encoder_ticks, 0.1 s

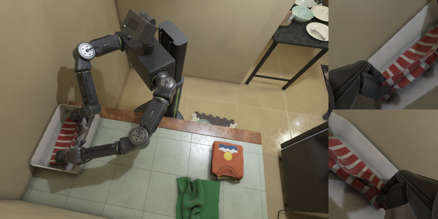R joints 113 -8 -127 81 76 -81 125, 578 24 911, 18 -13 -98, 79 -58 22, 0, tips 14 32 104, 18 43 106, 2 43 104, -10 38 102, -23 40 92. L joints 85 37 -89 61 107 -40 -25, 708 187 912, 17 -14 -98, -75 62 -22, 0, tips 15 -30 105, 18 -42 105, 4 -40 105, -11 -38 102, -23 -40 92. Torso joints 644. Base. Camera 406 658 1909, -27 -38 -89, -83 55 2
3331,1955,604,2966,2918,1123,3473,0,14,32,104,18,43,106,2,43,104,-10,38,102,-23,40,92,3019,2469,1037,2739,3262,1597,1760,0,15,-30,105,18,-42,105,4,-40,105,-11,-38,102,-23,-40,92,644,0,0,2048

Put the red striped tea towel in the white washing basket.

3326,1953,607,2963,2919,1124,3475,0,18,68,83,16,21,94,4,35,100,-10,39,102,-23,40,92,3018,2472,1033,2743,3257,1595,1763,0,18,-68,83,15,-20,93,4,-31,100,-11,-38,102,-23,-40,92,644,0,0,2048
